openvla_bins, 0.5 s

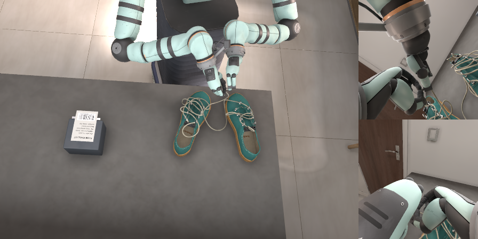R 161 -101 991, 56 35 76, -10 93 -36, 0, tips 15 32 90, 16 43 91, 6 37 55. L 179 -102 979, 6 86 50, 15 -51 85, 0, tips 15 -30 91, 16 -44 92, 5 -37 54. Base. Camera 1014, 6 -39 -92

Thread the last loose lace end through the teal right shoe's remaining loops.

127 134 132 121 126 124 0 128 128 128 128 128 128 128 128 127 146 126 129 160 94 131 22 128 131 128 127 121 128 128 128 133 128 128 128
